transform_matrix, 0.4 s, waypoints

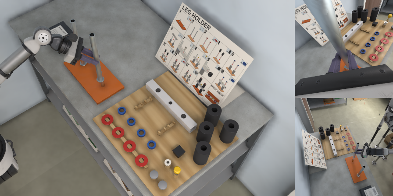R 754 213 1003, 59 -57 -57, -70 -72 1, 22. Camera 324 -583 2039, 37 41 -83, 74 -67 0
matrix: 0.414 -0.696 0.586 0.754 -0.395 -0.718 -0.573 0.213 0.820 0.006 -0.572 1.003; gripper: 0.022

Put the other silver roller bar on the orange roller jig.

matrix: 0.404 -0.696 0.594 0.768 -0.395 -0.718 -0.572 0.226 0.825 -0.003 -0.565 0.993; gripper: 0.011
